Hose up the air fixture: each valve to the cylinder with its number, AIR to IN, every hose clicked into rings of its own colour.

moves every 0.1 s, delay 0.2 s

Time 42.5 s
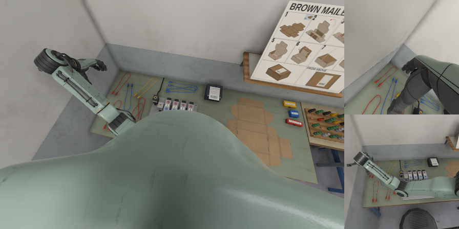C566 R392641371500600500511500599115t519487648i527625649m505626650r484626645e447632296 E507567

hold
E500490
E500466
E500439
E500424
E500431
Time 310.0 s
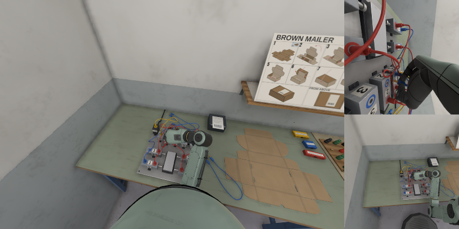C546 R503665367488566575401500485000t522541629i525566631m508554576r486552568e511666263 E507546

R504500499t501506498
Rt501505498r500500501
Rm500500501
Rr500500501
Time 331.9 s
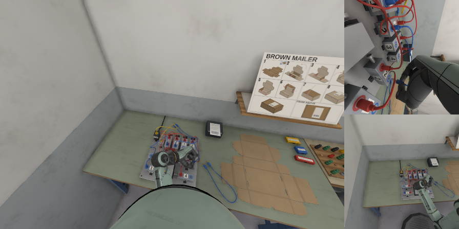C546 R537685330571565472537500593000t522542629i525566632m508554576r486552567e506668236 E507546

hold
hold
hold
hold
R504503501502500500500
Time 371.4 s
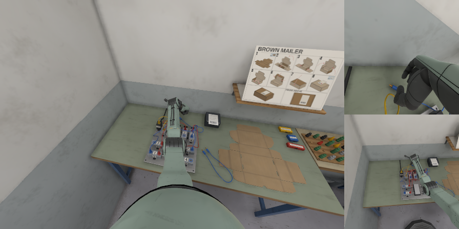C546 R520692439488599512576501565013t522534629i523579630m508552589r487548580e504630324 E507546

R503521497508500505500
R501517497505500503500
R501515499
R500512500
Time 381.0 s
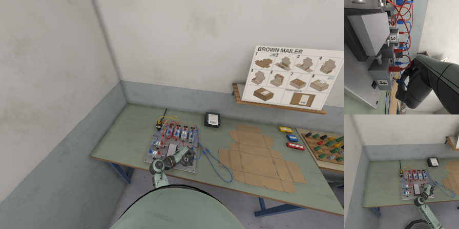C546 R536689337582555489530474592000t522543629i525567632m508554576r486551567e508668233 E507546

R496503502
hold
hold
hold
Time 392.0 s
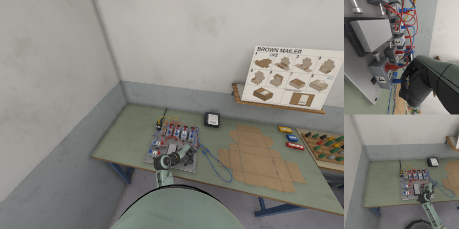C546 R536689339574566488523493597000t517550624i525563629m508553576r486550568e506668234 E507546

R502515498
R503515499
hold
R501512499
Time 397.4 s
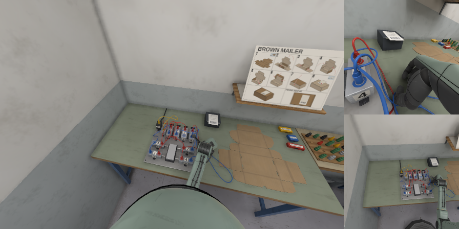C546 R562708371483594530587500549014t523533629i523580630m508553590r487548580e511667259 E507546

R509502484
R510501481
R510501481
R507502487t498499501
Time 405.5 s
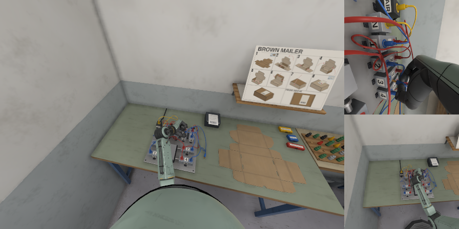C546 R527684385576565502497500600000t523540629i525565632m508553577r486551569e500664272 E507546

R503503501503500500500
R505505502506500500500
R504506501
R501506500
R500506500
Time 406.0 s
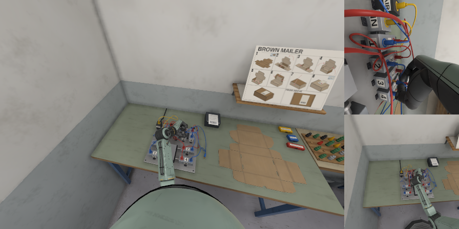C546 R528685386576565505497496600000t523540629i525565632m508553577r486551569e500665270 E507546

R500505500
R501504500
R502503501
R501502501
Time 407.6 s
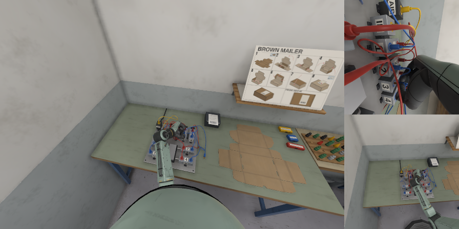C546 R525689386576565505497495600000t522540629i525566632m508554576r486552568e499665270 E507546

hold
hold
Rt501507497i501492496
Rt501510496i502490494
R500501500t502516492i503484490m500499502r500499502
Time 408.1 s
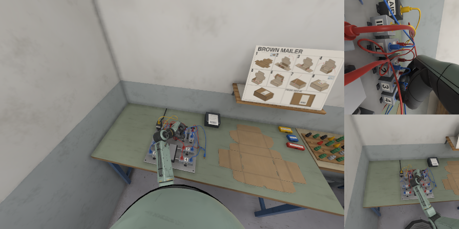C546 R525689386576565505497495600000t522541629i524566632m508554576r486552567e499665270 E507546

Rt503520490i504480487m500500501r500499501
R500502500t502516492i503484490
R500503500t503518490i503481487m500501499r500501499
R500504500t504521489i504479485m500500499
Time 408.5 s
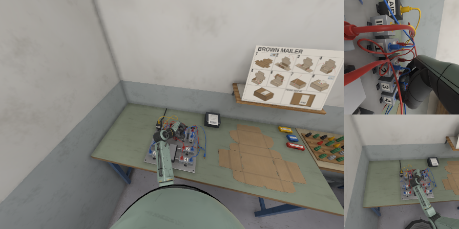C546 R525689386576565505497495600000t521542629i526566633m508554577r487551569e499665270 E507546

R500505500t504523487i505477483
R500505500t505525485i506475481
R500504500t505526484i506474480
R500504500
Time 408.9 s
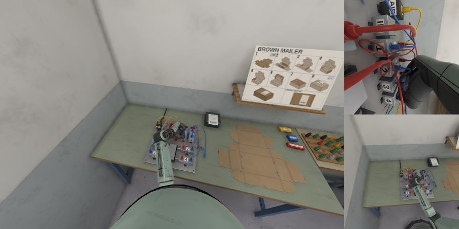C546 R525690386576565505497495600000t521542629i525566633m508554576r486552568e500665270 E507546

hold
hold
R500502500500500500500t505525486i506476482m500500501r500499500
R500500500t503515492i503487489m500499505r500498504
Rt502502498i501502496m500500507r500497508
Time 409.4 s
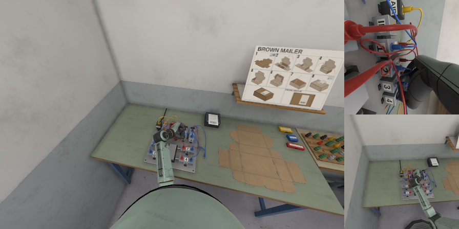C546 R525690387576565505497495600000t521542629i524566633m508554576r486552568e500665270 E507546

R501498501t501496500i499508498m500498510r500499507
R501493500t501495500i498509499m500499509r500499507
R503488500i498508500r500499505
R504487499i499505499
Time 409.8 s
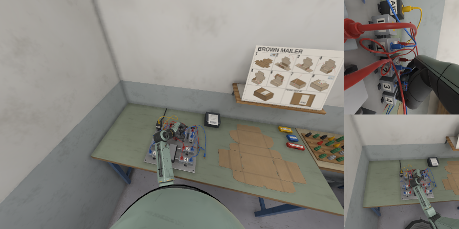C546 R525690386576565505497495600001t522541628i525569630m508553584r487549575e499665269 E507546

R504487499i499501500
R503493500t500501500i500498500
Rt500501500
R500500500i500498500
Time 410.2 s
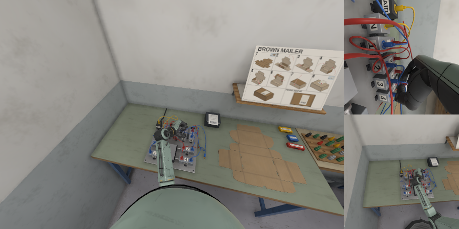C546 R527684386576565506497495600009t522537629i523577630m508552589r487548580e500665270 E507546

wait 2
Rt500503500i501496500
R500501500i501495500
hold
R500502500t500503500i500495500
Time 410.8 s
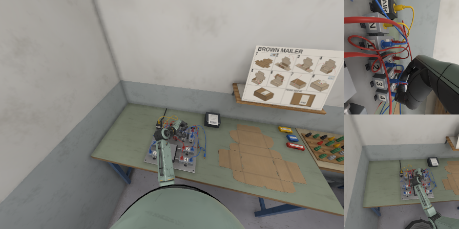C546 R527684386576565506497495600005t522539629i524574630m508552589r487548580e500665270 E507546

Ri500495500
R501501500t500503500i501495500
R500501500t500504500i501495500
R500502500t500504500i501495500
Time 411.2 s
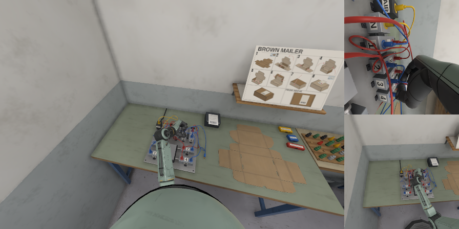C546 R527684386576565505497495600000t522542629i525568631m508552589r487548580e500665270 E507546

R500504500t500504500i500495499
R501507499t500500499i500498499
R501509499t501504497i501495497m500500499r500500499
R501511499m500500498r500500498
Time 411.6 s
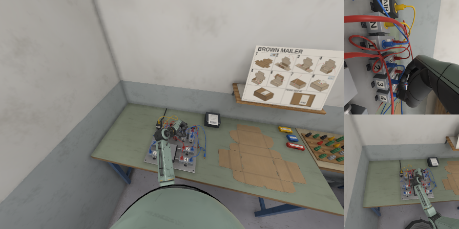C546 R527685386576565506497494600000t522545629i525564631m508552589r487548580e500665270 E507546

R500512500m500500497
R500514499t502505498r500501498
R501513499t502506498i501495498m500500498r500501498
R501515499i501494498m500500498
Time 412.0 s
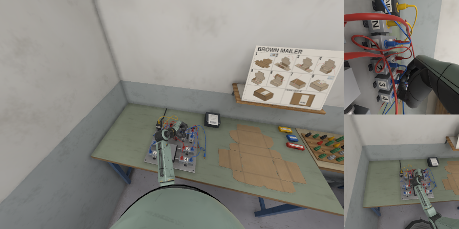C546 R527687387576565506497494600000t521545628i525563630m508552587r487548578e500665270 E507546

R501516499t502507498r500500498
Ri501493498
Rt502508497i501492497m500500499
Rr500500499
R501514499t503508497
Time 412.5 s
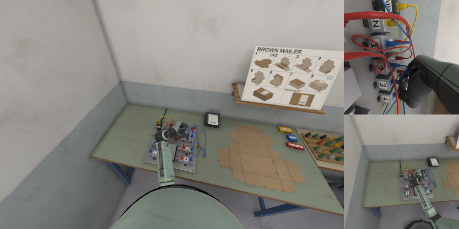C546 R527687387575565507497493600000t521545628i525563629m508552584r487549575e500665270 E507546

R500508500499500500500t502504499i500498499m500500501r500500501
R500501500500500500500t502495501i499508500m500500503r500499504
R500500500t502489501i498515501r500499505
R500500501t501488502i498515501m499500503
R500497500t500492501m499500503
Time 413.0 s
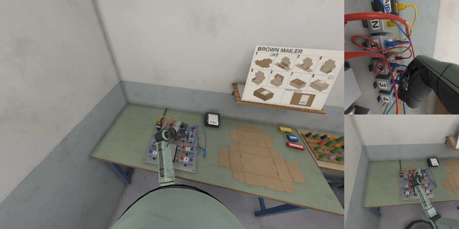C546 R527687386575566507497493600000t522543628i525568629m508552586r487548577e500665269 E507546

R500494499t500497500i500502500
R496488500501500500500m500500501
R492481500
R487472499
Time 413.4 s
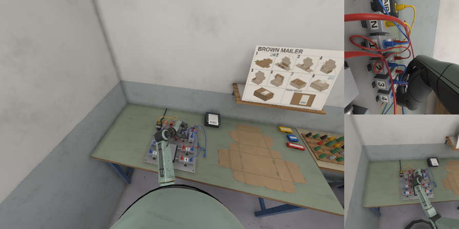C546 R527686386575565507497493600014t522533629i523579630m508552589r487548579e500665269 E507546

R483465497
R486458493
R495456490498500500500t500501500
R512468489494497503500
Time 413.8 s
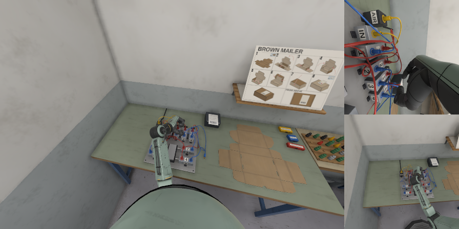C546 R521671385575565508497492600014t522533629i523579630m508552589r487548579e498665271 E507546

R528482490490493506500
R539495491487489508500
R544502491486487509500
R542504492487488508500
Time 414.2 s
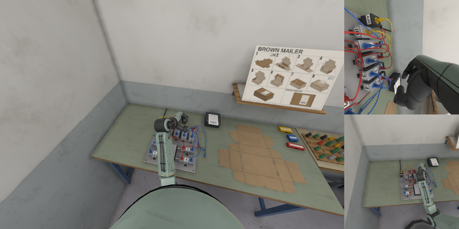C546 R528660380571571506489502599013t522534629i523579630m508552589r487548579e500663276 E507546

R537504493489489507500
R529504494492491506500
R521502495495494504500
R511501497497497502500
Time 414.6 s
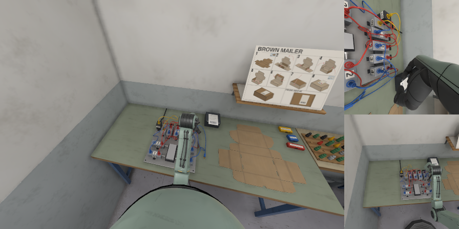C546 R545662377561579505470518594013t522534629i523579630m508552589r487548579e509661281 E507546

R503500499
R500500500
R500500500500500500500
R500500500
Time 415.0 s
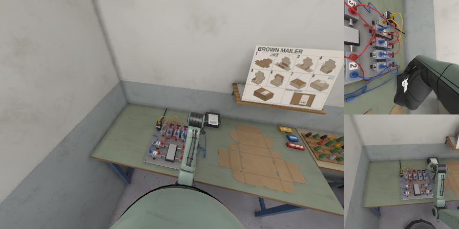C546 R549662376558581504465520591013t522534629i523579630m508552589r487548579e513660283 E507546

hold
R500497500e500496500
R500490500e500489500
R500482500e500482501
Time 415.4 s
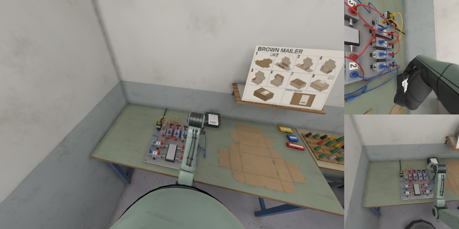C546 R549662376558581504465520591013t522534629i523579630m508552589r487548579e513661283 E507546

R500476500e501479503
R500475500e501479503
R500479499e500480501
R500480500e500480500
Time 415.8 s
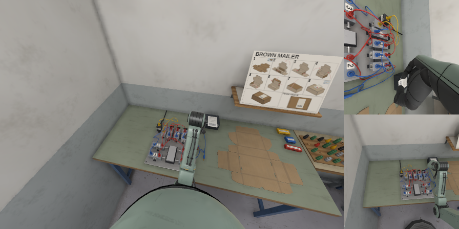C546 R549661376558581505465520591013t522534629i523579630m508552589r487548579e514661283 E507546

R500481500e500480500
R499483500e500481499
R500489500e499483496
R500496500
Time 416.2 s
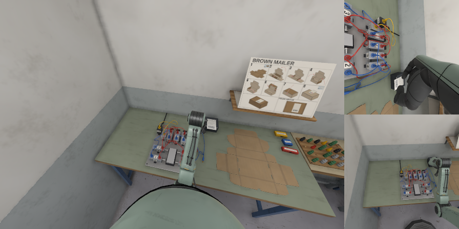C546 R549661376558581504465520591013t522534629i523579630m508552589r487548579e514661284 E507546

hold
hold
hold
hold
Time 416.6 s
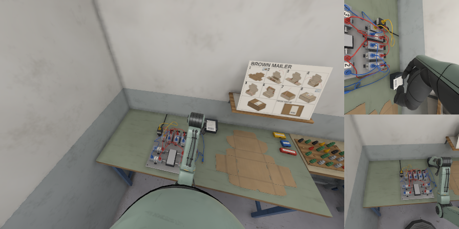C546 R549663376558581504465520591013t522534629i523579630m508552589r487548579e513660282 E507546

R504506496498498503500t500498500i500501500
R508514491496495507500
R512523487495493510500
R515529484495491513500
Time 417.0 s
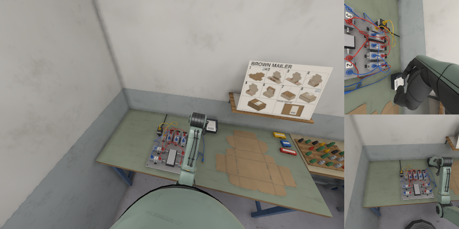C546 R550665375555583504462521590014t522533629i523579630m508552589r487548579e514660282 E507546

R517533481494489515500
R518534479493489516500
R517535478493489517500
R517536478494489517500
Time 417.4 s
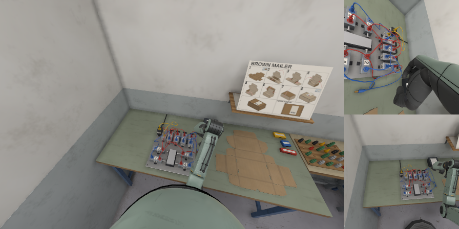C546 R556678367537593503445519581015t522532629i523580630m508552589r487548579e520661278 E507546

R516536478495489516500
R513535479495489516500
R509532481496490514500
R505528485497492511500
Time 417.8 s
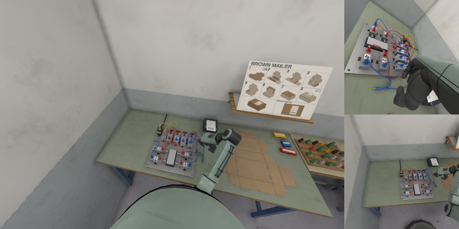C546 R562695357512599499428509569015t522532629i523580630m508552589r487548579e528660276 E507546

R501522489497495507500
R500516493498497504500
R499507497499498502500
R500501499
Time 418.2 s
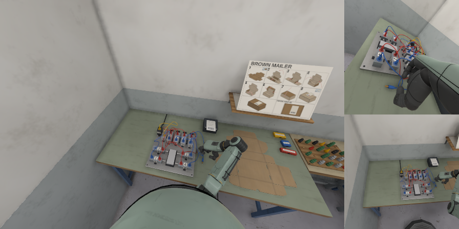C546 R563707351497600495420501560015t522532629i523580630m508552589r487548579e534658277 E507546

hold
R500500500
R500501500
R501507501497500502500
R502513503495500504500
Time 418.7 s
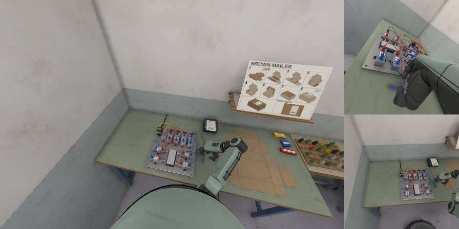C546 R563708350496600494419500559015t522532629i523580630m508552589r487548579e535658277 E507546

R503518505493500506500
R502522505491501507500
R500522505491501507500
R497519505492500506500
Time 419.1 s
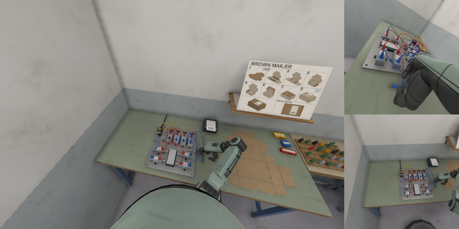C546 R564713351490599487419499559015t522532629i523580630m508552589r487548579e539655282 E507546

R493515504494500504500
R490512503496500502500
R492511502
R497512501499500500500
